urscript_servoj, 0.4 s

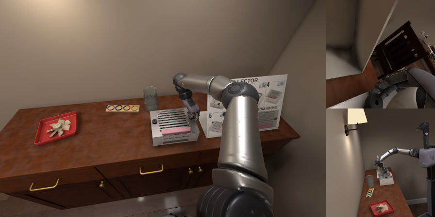R joints 115 56 38 68 115 105 -2, 415 -421 957, 0 0 -100, -100 -5 0, 18, tips 13 23 104, 21 53 105, 6 55 106, -9 36 47. Torso joints 811. Base. Head -33 46. Camera 118 -48 1485, 58 -38 -72, -55 -83 0
servoj([1.9989, 0.9723, 0.6622, 1.1920, 2.0011, 1.8246, -0.0341])
rq_move(197)
set_thumb([0.013, 0.023, 0.104])
set_index([0.021, 0.053, 0.105])
set_middle([0.006, 0.055, 0.106])
set_ring([-0.009, 0.036, 0.047])
set_torso([0.811])
set_base([0.000, 0.000, 0.0000])
set_head([-0.5845, 0.7983])

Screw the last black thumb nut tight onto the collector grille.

servoj([1.9294, 0.9737, 0.6950, 1.0207, 2.2219, 1.8441, 0.2423])
rq_move(244)
set_thumb([0.014, 0.039, 0.100])
set_index([0.019, 0.045, 0.103])
set_middle([0.005, 0.046, 0.102])
set_base([0.000, 0.000, 0.0001])
